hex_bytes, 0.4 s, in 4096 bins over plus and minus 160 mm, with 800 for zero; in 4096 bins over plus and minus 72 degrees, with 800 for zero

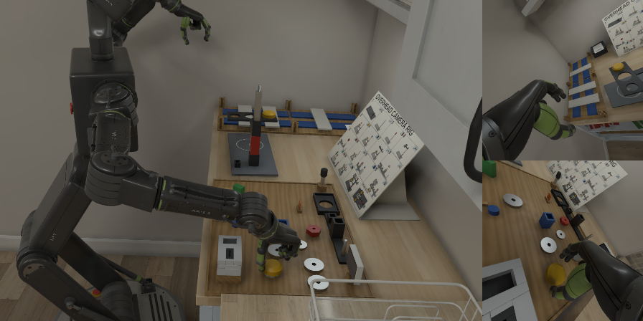R 120 737 903, -1 100 1, 76 0 65, 63, tips 15 8 124, 24 86 125, 6 85 125, -10 40 66, -22 39 60. L -146 419 1787, 16 98 7, -92 17 -35, 60, tips 15 -10 124, 24 -84 126, 6 -85 126, -10 -40 66, -21 -39 59. Base. Camera 1667, 3 46 89, 100 -5 0

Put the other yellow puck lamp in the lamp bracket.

7FF7FF8C280080080059E80080080080080080080080080080080080080080080080080080080080080061A800800800800800800800800800800800800800800800800800800
